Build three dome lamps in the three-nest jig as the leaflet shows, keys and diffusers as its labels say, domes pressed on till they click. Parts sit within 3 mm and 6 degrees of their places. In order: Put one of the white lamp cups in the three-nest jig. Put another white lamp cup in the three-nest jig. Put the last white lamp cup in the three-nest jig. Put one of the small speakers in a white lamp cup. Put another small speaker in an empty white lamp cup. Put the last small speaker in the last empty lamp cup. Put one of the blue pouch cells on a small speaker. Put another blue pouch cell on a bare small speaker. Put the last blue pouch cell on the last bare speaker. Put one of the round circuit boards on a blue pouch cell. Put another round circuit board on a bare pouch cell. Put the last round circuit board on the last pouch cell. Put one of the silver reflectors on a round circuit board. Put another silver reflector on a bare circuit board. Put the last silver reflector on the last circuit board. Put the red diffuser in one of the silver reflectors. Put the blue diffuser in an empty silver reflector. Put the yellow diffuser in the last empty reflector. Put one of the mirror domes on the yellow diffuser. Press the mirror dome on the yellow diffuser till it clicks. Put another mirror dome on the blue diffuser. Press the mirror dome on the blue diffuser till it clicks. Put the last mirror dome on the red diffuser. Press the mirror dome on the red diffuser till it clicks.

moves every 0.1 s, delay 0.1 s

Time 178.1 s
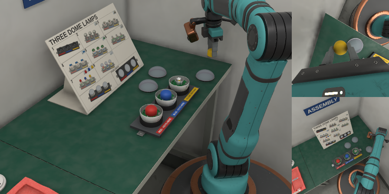C534 R565680593508600502517500401041

R459485450
R458492449
R457497448
R458500449499501502500
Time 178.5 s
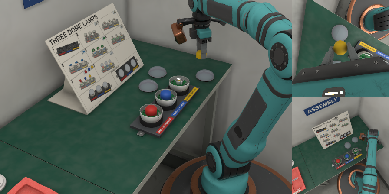C534 R550676575508600502517501401041

R459502450
R461504454
R465507457
R470509464
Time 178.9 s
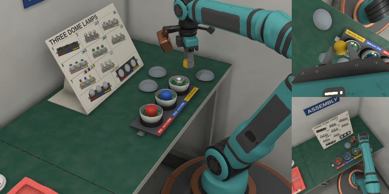C534 R536677559508600502516501401041

R479510474
R486511484
R493512492
R497510497
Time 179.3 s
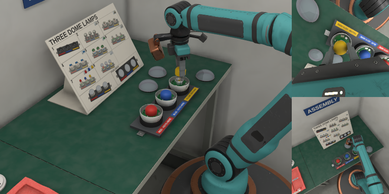C534 R530681552507600501516500401041

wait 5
R500500500
hold
hold
hold
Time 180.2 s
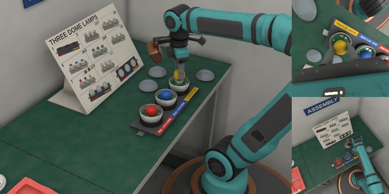C534 R530682552507600501516500401041

R501506500
R501513500501500499500
R501517500
R500515500
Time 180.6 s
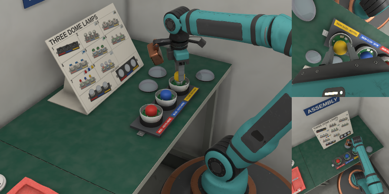C534 R530686552508600502516500401041

R500512500
R501510500
hold
hold
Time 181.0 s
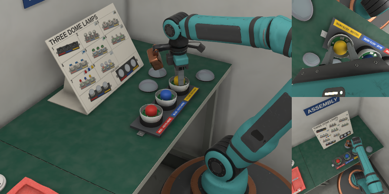C534 R530690552508600502516500401041

hold
R500500500500500500510
R500500500500500500504
R500498500
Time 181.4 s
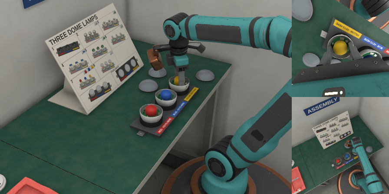C534 R530690552508600502516500401045

R500491499
R500483499
R501478501
R504478504
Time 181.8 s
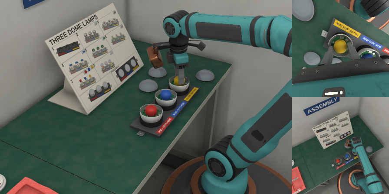C534 R530686552508600502516501401045

R512481511499500501500
R521486519
R530491527499500502500
R534494532500500502500
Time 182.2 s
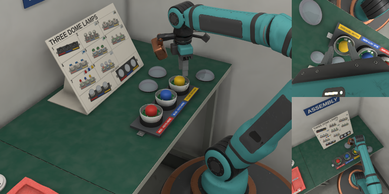C534 R536680558506600501516500401045

R537496535500500502500
R539499537500500502500
R539502537500500502500
R539506536500500502500
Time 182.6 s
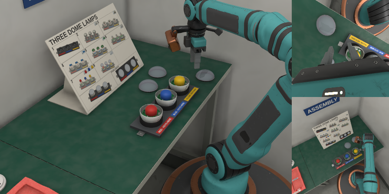C534 R550679570502600500516500401045

R535511533500500502500
R527514526
R518516517
R509514508
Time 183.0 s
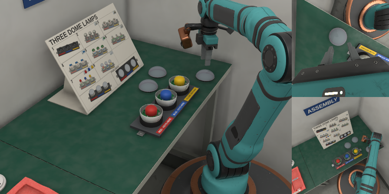C534 R560684580500600499516500401045

R504512502
R501507500
hold
hold
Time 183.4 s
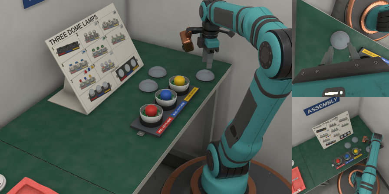C534 R561687581500600500516500401045

hold
R500505500500500501540
R500512500500500501540
R500521500500499501540
R500526500501499500529
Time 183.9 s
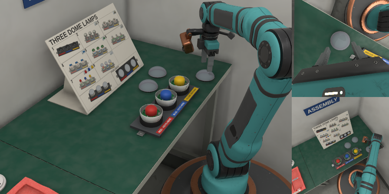C534 R561691581500600500517500401086

R500527500
R500524500
R500517500
R500511500
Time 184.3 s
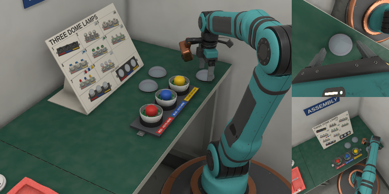C534 R561700581500600500517500401097

R500505500
hold
hold
R501499499
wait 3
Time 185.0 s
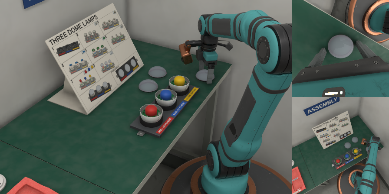C534 R561701581500600500517500401097

R500499499500500500476
hold
hold
hold
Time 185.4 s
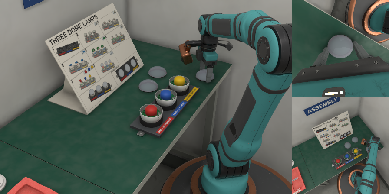C534 R560701581500600500517500401076

R501495500
R501487500500500500496
R499475498
R496464495
R490455489
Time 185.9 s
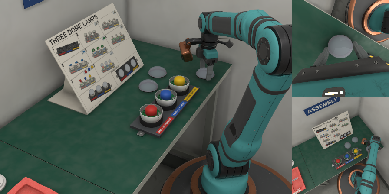C534 R560696581500600500517500401075

R482450481
R473454472
R465464464
R460478460
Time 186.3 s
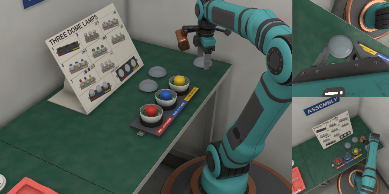C534 R555681575500600501517501401075

R459489459
R460497460499501501500
R463502463
R467506468
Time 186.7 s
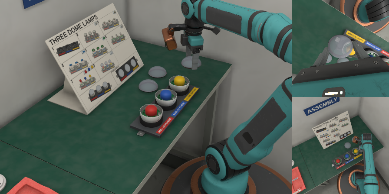C534 R540676561501600501517501401075

R476510477
R485512485
R493512493
R497510497
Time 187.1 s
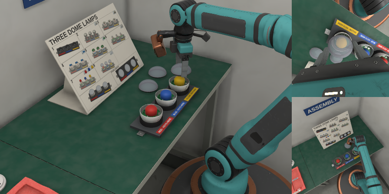C534 R531679552500600500516500401075

hold
hold
hold
R500506500
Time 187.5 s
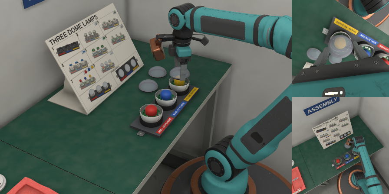C534 R530681552500600500516500401075

R500512500
R500516500
R500515500
R501512500
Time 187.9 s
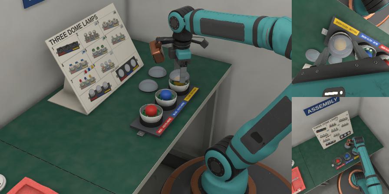C534 R530685552500600500516500401075

R500509500
hold
R500501499
hold
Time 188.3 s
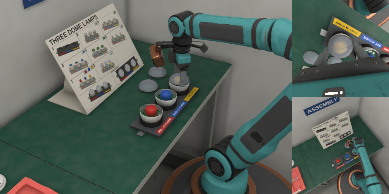C534 R530688552500600500516500401075

hold
R500500500500500500512
hold
hold
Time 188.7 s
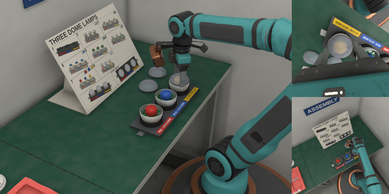C534 R530688552500600500516500401087

hold
R501497500
R500492500
R500486500
R500481499
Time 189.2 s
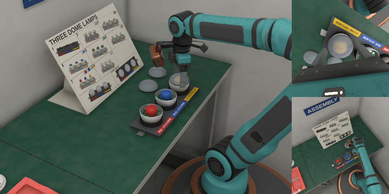C534 R530687552500600500516500401087

R500481500
R500485500
R500490500
hold
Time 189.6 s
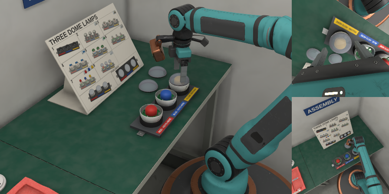C534 R530681552500600500516500401087

hold
hold
R500500500500500500460
R500500500500500500460
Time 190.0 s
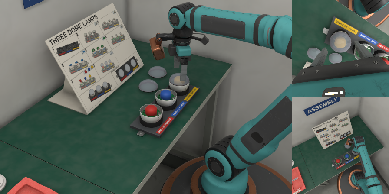C534 R530681552500600500516500401081

R500500500500500500460
R501499500500500500460
R501499500500500500473
hold
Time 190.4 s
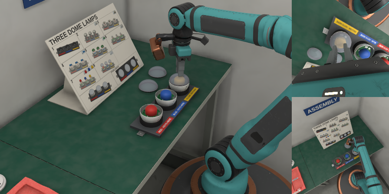C534 R530681552500600500516500401014

R500500499
R500503499
R500506500
R500508500
R500509500
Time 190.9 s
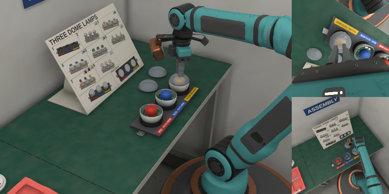C534 R530682552500600500516500401014

R500512500
R500514500
hold
R500513500
R500507500
R500501500
